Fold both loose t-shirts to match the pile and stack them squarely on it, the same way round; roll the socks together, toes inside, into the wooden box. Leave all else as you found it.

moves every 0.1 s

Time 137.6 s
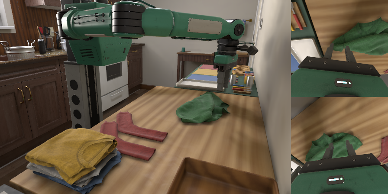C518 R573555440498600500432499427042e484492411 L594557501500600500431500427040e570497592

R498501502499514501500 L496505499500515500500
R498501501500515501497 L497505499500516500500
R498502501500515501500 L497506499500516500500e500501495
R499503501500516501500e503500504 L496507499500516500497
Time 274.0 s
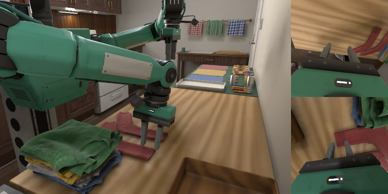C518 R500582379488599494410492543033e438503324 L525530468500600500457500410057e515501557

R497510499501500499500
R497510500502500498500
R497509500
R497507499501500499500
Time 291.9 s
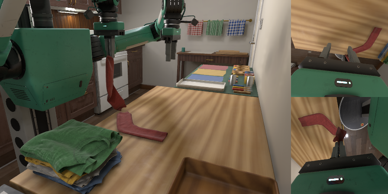C518 R463526449500600500410500543003e440458360 L525530468500600500457500410057e515501557

R501511485e498505488
R502510484
R502510484
R503511485
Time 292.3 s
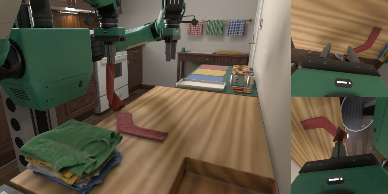C518 R464531442500600500410500543003e439460354 L525530468500600500457500410057e515501557

R503511485
R503510486
R503510486501500500500
R504510487501500501500
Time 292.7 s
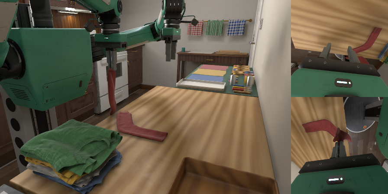C518 R466536436499600501410499543003e439464348 L525530468500600500457500410057e515501557

R504510488
R504509489500500501500
R503509489
R503509490500500501500
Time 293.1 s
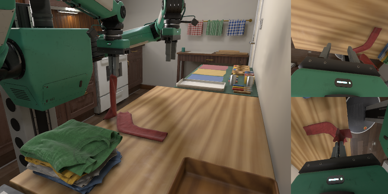C518 R469541431498600501410497543003e439468344 L525530468500600500457500410057e515501557

R504508490
R504507491501500501500
R503507492
R503507493
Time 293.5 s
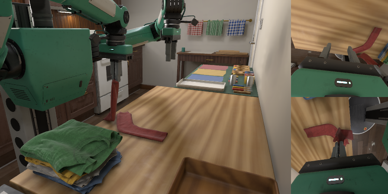C518 R471545427496600502410495543003e439472341 L525530468500600500457500410057e515501557

R503505494500500500500
R501502496
hold
hold
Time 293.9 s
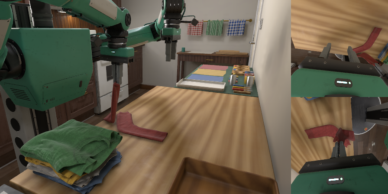C518 R472546426496600502410495543003e439473340 L525530468500600500457500410057e515501557

hold
R498498500
R498497501
R497495502e499496503
R497492503
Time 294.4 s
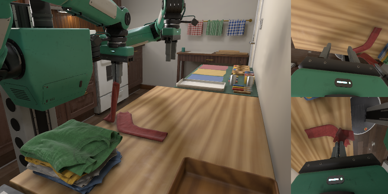C518 R472545426496600502410495543003e439472340 L525530468500600500457500410057e515501557

R496490505
R495488506
R495487506499500499500
R495486507
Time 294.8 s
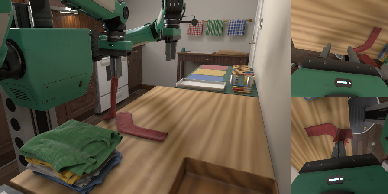C518 R470541429496600501410496543003e438469343 L525530468500600500457500410057e515501557

R495485509500500499500
R495484509500500499500
R494483509500500499500
R494483510500500499500
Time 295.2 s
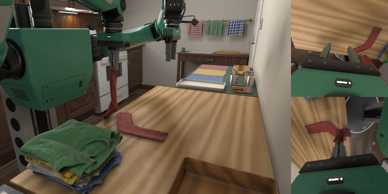C518 R469535432497600501410497543003e437465346 L525530468500600500457500410057e515501557

R494484511499500498500
R494484512
R495484512e498489511
R496484512500500499500
